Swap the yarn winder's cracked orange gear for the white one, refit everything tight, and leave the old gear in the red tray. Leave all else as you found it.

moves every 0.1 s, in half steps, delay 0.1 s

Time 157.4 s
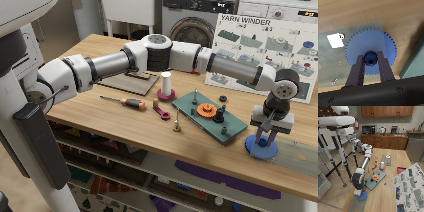C540 R588657386500600500407500537025e503588413

hold
hold
R500502500
R500504500
hold
hold
R500502500
R500502500500500500515
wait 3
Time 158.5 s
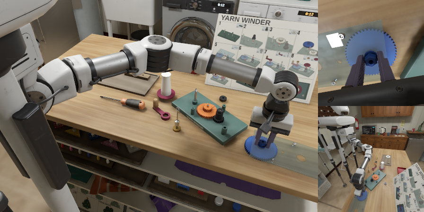C540 R588657386500600500407500537030e503588413

hold
hold
hold
hold
R500480500
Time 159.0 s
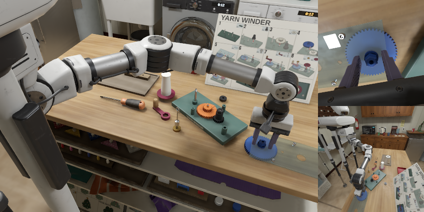C540 R588657386500600500407500537040e503588413

R498458501502500499506
R490440511505500497500
R479436524509500496500
R458438546513500494500
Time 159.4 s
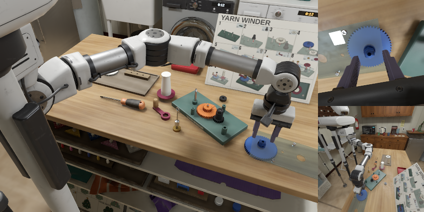C540 R586646388502600503407500537046e500581417

R437448566515500496500
R424464580517500495500
R419478584517500493500
R415490587517500493500
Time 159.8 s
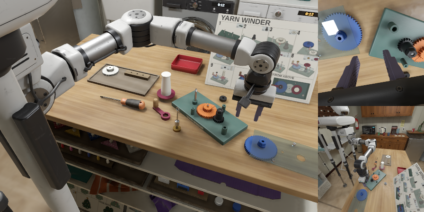C540 R571637403507599516407500538046e485573431

R415496587517500493500
R418506582515500496500
R425514576515500496500e418496540
R445526556514500496500
